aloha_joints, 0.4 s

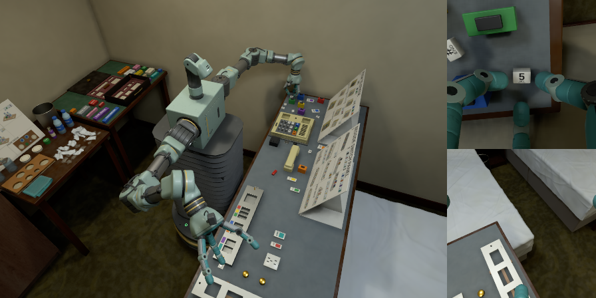R joints 151 82 -112 88 -142 91 -58, 485 -682 437, 76 -43 -49, -64 -63 -44, 142, tips 0 -82 147, 71 41 147, -71 41 147. L joints 87 88 -95 72 -118 99 156, 344 684 36, 0 0 -100, -92 -38 0, 32, tips 0 24 146, 20 -12 146, -21 -12 146. Torso joints 288. Base. Camera 640 -960 1182, -32 62 -71, 91 41 -6
[1.525, 1.530, -1.663, 1.257, -2.056, 1.728, 2.730, 0.22, 0.000, 0.024, 0.146, 0.020, -0.012, 0.146, -0.021, -0.012, 0.146, 2.642, 1.434, -1.956, 1.534, -2.480, 1.583, -1.017, 1.00, 0.000, -0.082, 0.147, 0.071, 0.041, 0.147, -0.071, 0.041, 0.147, 0.288, 0.000, 0.000, 0.000]

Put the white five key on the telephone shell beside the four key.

[1.475, 1.520, -1.683, 1.244, -2.003, 1.641, 2.762, 0.22, 0.000, 0.024, 0.146, 0.021, -0.013, 0.146, -0.021, -0.013, 0.146, 2.642, 1.434, -1.956, 1.534, -2.480, 1.583, -1.017, 1.00, 0.000, -0.082, 0.147, 0.071, 0.041, 0.147, -0.071, 0.041, 0.147, 0.288, 0.000, 0.000, 0.000]
